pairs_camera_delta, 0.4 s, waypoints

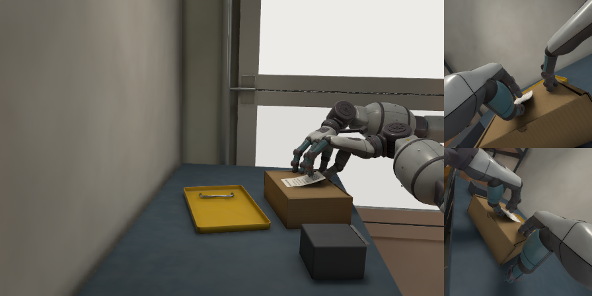R 288 78 1409, -28 96 -4, -67 -23 -71, 111, tips 21 -8 153, 30 123 154, 5 123 154. L 269 72 1265, -64 76 8, 75 61 24, 17, tips 21 -37 153, 30 -75 154, 5 -75 154. Base. Camera 455, 2 -98 -22

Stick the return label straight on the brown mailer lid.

R: position x=+1 y=+6 z=+2 rotation rx=+0.6 ry=+0.4 rz=-1.5 grip=-15 thumb thumb_x=+0 thumb_y=+1 thumb_z=+0 index index_x=+0 index_y=-1 index_z=+0 middle middle_x=+1 middle_y=-11 middle_z=+2 | L: position x=-7 y=-4 z=-1 rotation rx=+0.9 ry=+0.8 rz=-5.7 grip=+10 thumb thumb_x=+1 thumb_y=+7 thumb_z=+1 index index_x=+0 index_y=-5 index_z=+0 middle middle_x=+0 middle_y=-5 middle_z=+0 | base forward=+0 left=+0 turn_left=+0.0
